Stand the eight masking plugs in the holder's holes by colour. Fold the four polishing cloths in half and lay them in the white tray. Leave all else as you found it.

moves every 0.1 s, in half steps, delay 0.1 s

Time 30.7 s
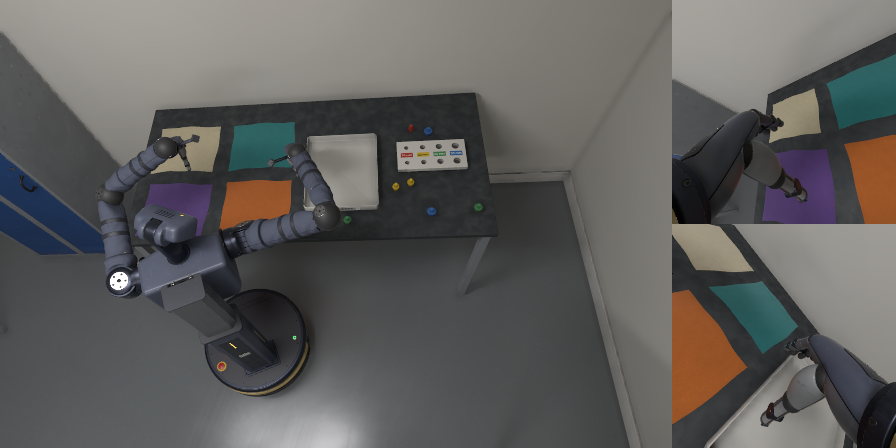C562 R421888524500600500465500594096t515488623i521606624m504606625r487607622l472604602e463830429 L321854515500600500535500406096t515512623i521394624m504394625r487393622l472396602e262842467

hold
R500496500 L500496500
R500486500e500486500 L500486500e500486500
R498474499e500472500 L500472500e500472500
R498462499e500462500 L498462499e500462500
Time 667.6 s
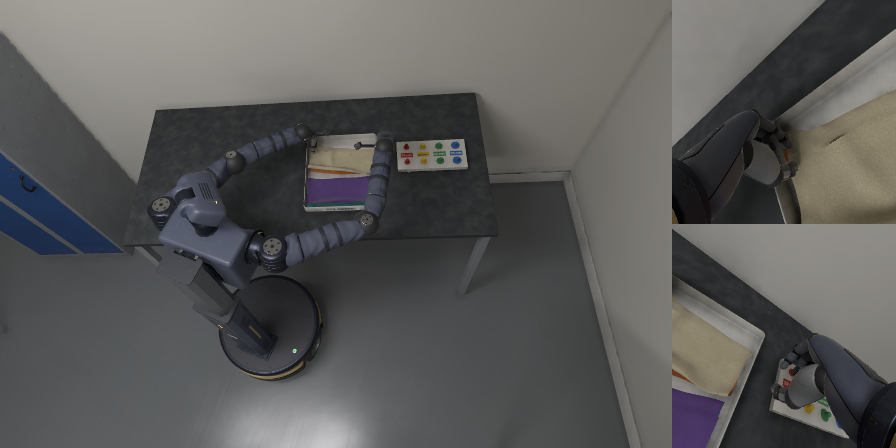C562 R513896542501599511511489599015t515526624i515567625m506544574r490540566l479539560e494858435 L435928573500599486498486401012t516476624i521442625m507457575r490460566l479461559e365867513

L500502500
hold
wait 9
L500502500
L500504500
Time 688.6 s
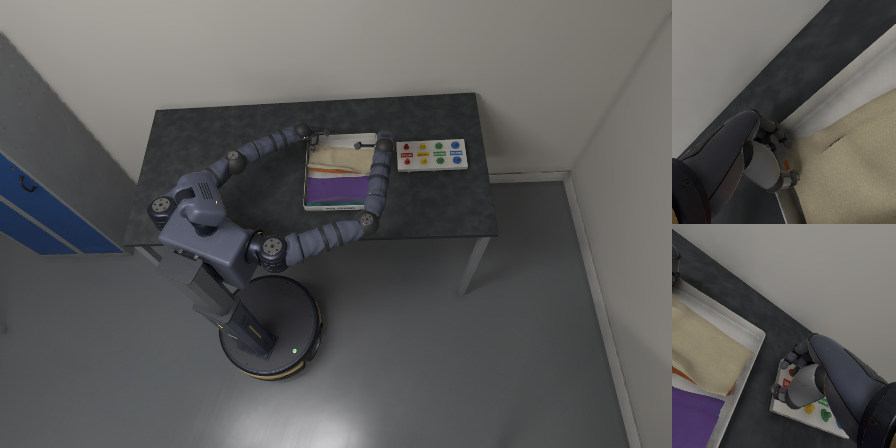C562 R513896542501599511511489599015t515526624i515567625m506544574r490540566l479539560e494858435 L436927577499600491488491401024t514488624i521442625m507457575r490460566l479461559e366865513

L498500490
L496500492
hold
hold
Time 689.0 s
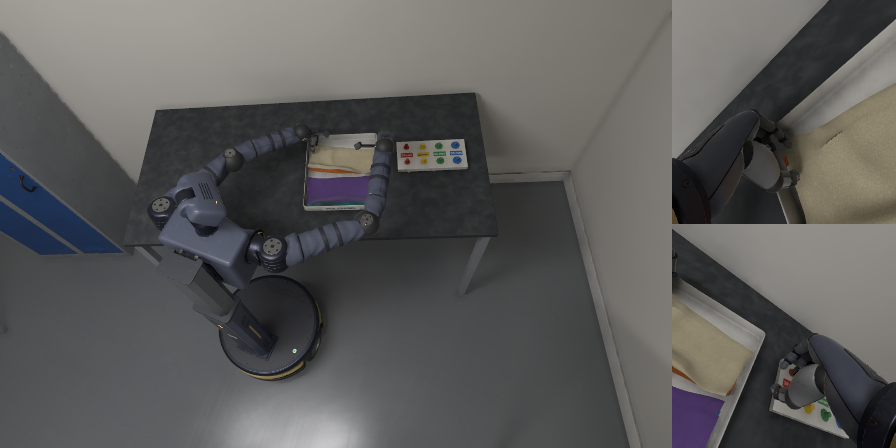C562 R513896542501599511511489599015t515526624i515567625m506544574r490540566l479539560e494858435 L436927575499600491487491401024t514488624i521442625m507457575r490460566l479461559e363865516

hold
hold
Lt501496500i500495500
hold
hold
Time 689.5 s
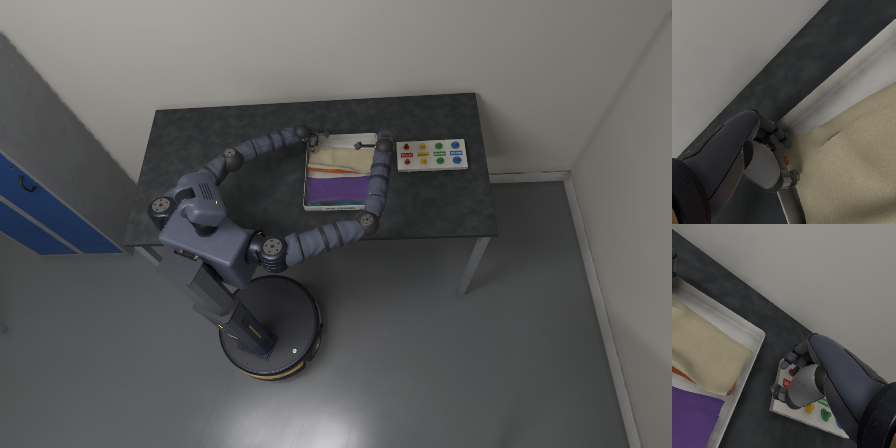C562 R513896542501599511511489599015t515526624i515567625m506544574r490540566l479539560e494858435 L436927575499600491488491401023t514486624i521440625m507457575r490460566l479461559e363865516

hold
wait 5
L500502500
L500504500
L500506500
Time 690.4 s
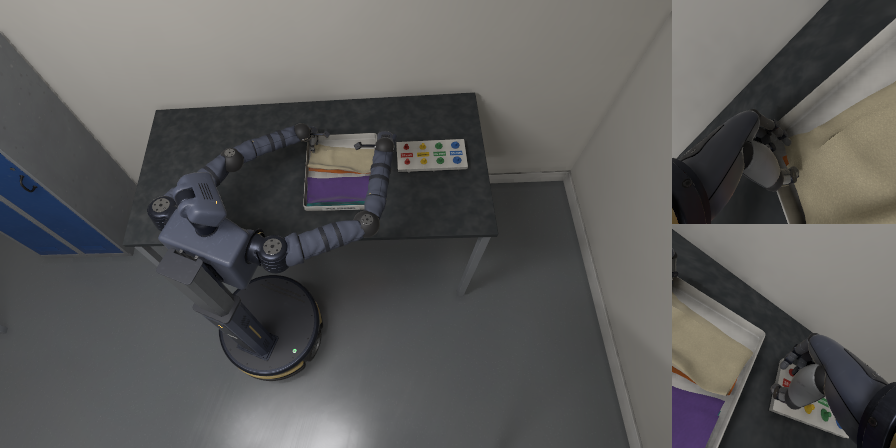C562 R513896542501599511511489599015t515526624i515567625m506544574r490540566l479539560e494858435 L436927575499600491488491401022t515484624i521437625m507457575r490460566l479461559e363865515

L500508500
L500508500
L500506500
L500504500
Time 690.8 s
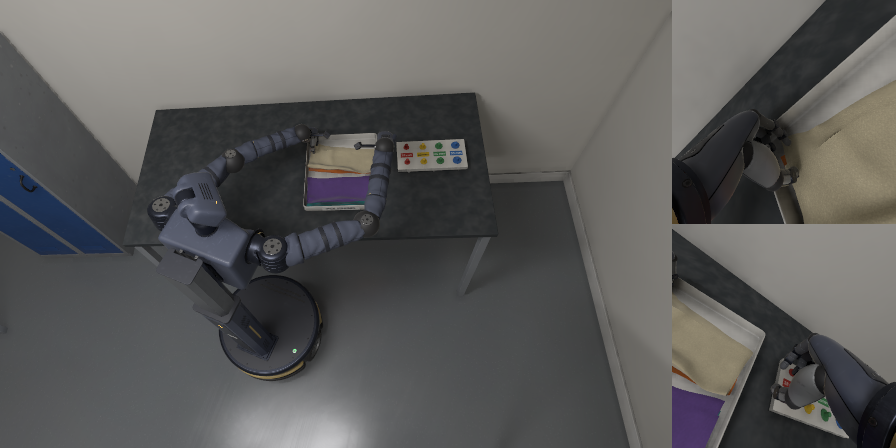C562 R513896542501599511511489599015t515526624i515567625m506544574r490540566l479539560e494858435 L436929575499600491488491401022t515484624i521437625m507457575r490460566l479461559e364866515

L498504499
hold
L500504500
hold
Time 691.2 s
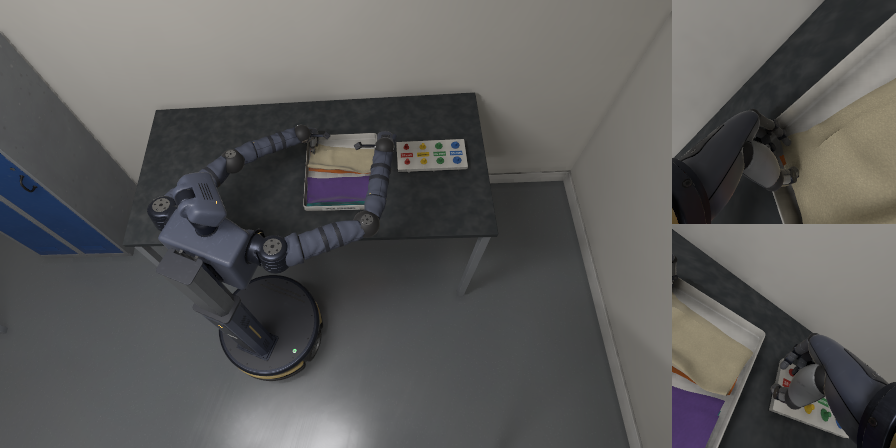C562 R513896542501599511511489599015t515526624i515567625m506544574r490540566l479539560e494858435 L436929575499600491488491401022t515484624i521437625m507457575r490460566l479461559e364866515

hold
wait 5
Lt501492501
Lt501489501
Lt501488500
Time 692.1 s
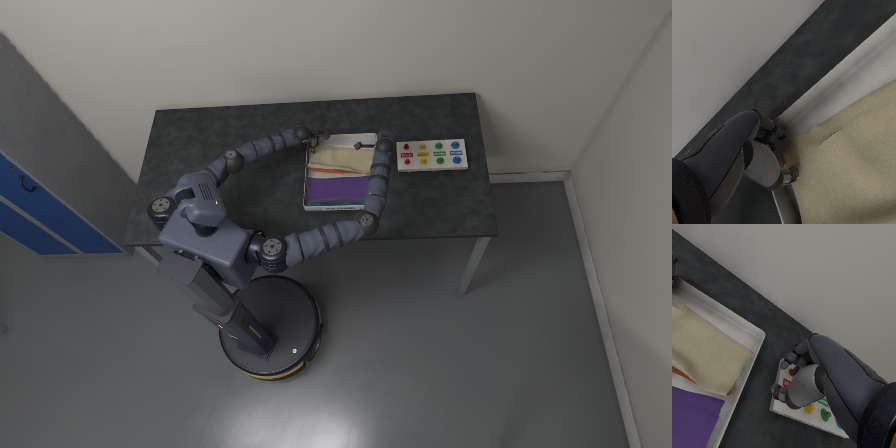C562 R512896542501599511511489599015t515526624i515567625m506544574r490540566l479539560e494858435 L436929575499600491488491401015t515477625i521438625m507457575r490460566l479461559e364866515

hold
hold
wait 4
Lt499513500
hold
